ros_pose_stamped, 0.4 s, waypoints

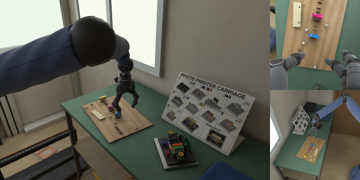R 191 -944 121, 15 -3 -99, 22 -97 6, 86, tips 0 -42 177, 15 90 178, -15 42 178. Base. Camera -691 -567 736, 79 -39 -47, -45 -89 -1
pose: {position: {x: 0.1914, y: -0.9444, z: 0.1213}, orientation: {x: 0.991, y: 0.112, z: 0.071, w: 0.022}}
gripper: {position: 0.0857}
thumb: {thumb_x: 0.0000, thumb_y: -0.0420, thumb_z: 0.1766}
index: {index_x: 0.0152, index_y: 0.0901, index_z: 0.1783}
middle: {middle_x: -0.0152, middle_y: 0.0423, middle_z: 0.1778}
base: {forward: 0.0000, left: 0.0000, turn_left: 0.000}

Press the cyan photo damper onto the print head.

pose: {position: {x: 0.2567, y: -0.9253, z: 0.0986}, orientation: {x: 0.987, y: 0.142, z: 0.073, w: 0.016}}
gripper: {position: 0.0862}
thumb: {thumb_x: 0.0000, thumb_y: -0.0423, thumb_z: 0.1766}
index: {index_x: 0.0152, index_y: 0.0900, index_z: 0.1784}
middle: {middle_x: -0.0152, middle_y: 0.0419, middle_z: 0.1779}
